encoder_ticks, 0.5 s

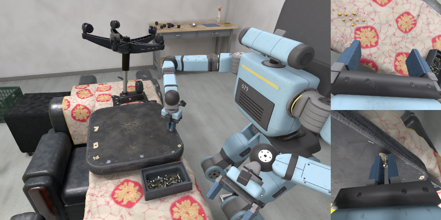R joints 85 28 -93 108 -96 86 -149, 519 -78 96, 0 0 -100, -75 66 0, 11. L joints 94 86 -93 132 -137 75 75, 514 482 227, 70 30 -64, 39 -92 0, 94. Torso joints 274. Camera 748 767 753, -19 -82 -54, -97 23 0
3015,2371,993,3274,959,3030,355,11,3117,3028,995,3548,492,2896,2905,94,274

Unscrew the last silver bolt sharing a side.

3020,2371,991,3274,963,3029,166,21,3117,3028,995,3549,492,2896,2905,94,274
